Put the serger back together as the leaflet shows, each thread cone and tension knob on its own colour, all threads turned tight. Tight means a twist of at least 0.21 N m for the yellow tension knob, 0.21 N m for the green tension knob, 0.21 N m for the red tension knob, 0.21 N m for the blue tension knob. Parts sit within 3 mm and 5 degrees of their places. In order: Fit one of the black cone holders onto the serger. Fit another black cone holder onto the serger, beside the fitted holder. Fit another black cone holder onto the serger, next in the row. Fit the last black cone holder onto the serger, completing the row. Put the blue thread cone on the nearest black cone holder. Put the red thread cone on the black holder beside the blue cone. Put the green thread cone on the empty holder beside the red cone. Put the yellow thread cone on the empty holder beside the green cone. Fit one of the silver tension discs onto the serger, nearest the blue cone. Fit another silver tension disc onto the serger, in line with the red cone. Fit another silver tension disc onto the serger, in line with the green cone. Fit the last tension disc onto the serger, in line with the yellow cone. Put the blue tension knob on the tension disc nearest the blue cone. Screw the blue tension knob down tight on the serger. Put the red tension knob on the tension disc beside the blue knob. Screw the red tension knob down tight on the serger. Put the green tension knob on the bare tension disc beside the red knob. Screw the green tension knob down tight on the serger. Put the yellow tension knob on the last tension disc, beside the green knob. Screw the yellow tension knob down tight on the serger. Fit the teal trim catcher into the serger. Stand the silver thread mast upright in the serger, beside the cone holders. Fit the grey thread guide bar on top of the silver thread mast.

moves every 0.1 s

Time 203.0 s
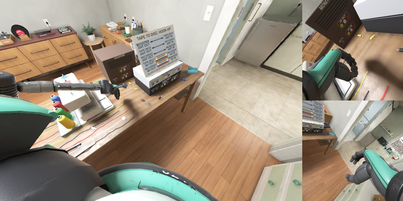C551 R615525265505599512534487593044t516517625i524576625m506576625r490540566l479539559e606527165 L432637374500600501519501402018t515472625i523440625m506437625r490458557l478458552e389543296 E520548

L500443500m500507497r500499499
L500442499
L500442499i499504498
L500442500
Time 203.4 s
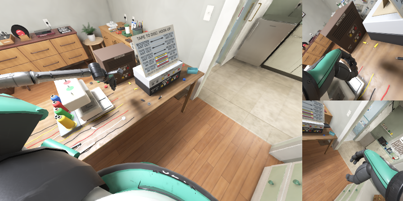C551 R615525265505599512534487593044t516517625i524576625m506576625r490540566l479539559e606527165 L432613373500600501519501402017t515471625i524441625m507437625r490457556l478458551e383537288 E520548

L500442500
L500442500499501500500
L499443500
L492450501499500500500
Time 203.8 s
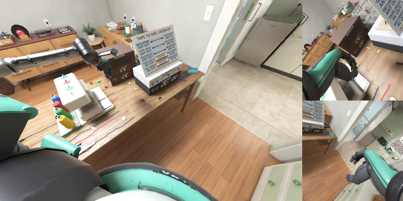C551 R615525265505599512534487593044t516517625i524576625m506576625r490540566l479539559e606527165 L432589374500600500518500402018t515471625i524441625m507437625r490457556l478458551e381533285 E520548

L483460502499499500500
L468474504500498500500
L456486506500497500500t500492498i499502500m500505498
L448495507500497500500
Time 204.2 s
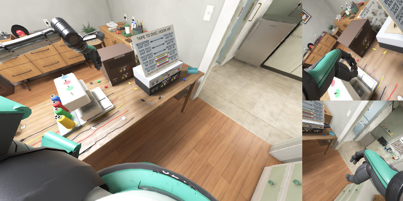C551 R615525265505599512534487593044t516517625i524576625m506576625r490540566l479539559e606527165 L420577375500600500521500402018t515471625i524440625m507437625r490457556l478458551e378532280 E520548

L445499507500497500500t500491498
L443500508501497500500t500490497i499504498m499506497
L443499508501496500500t500489497m499507497
L444499508501496500500t500488496
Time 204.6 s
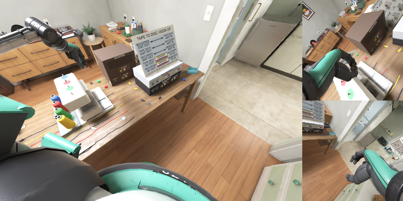C551 R615525265505599513534487593044t516517625i524576625m506576625r490540566l479539559e606527165 L399577378500600500525500403018t515471625i523441625m506437625r490457556l478458551e376531274 E520548

Re501500500 L444500507500497500500t500488497i500504499e499503496
L443500507500497500500
L444499508501496500500
L445503507501496501500
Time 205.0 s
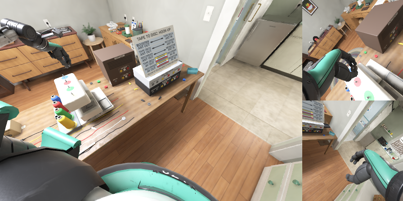C551 R615526265505599513534487593044t516517625i524576625m506576625r490540566l479539559e606528165 L375577382500600500530500405017t515471624i524441625m506437625r490457556l478458551e376532274 E520548

L449505507501497501500
L459512506501498500500
L471519504501498500500
L484521502
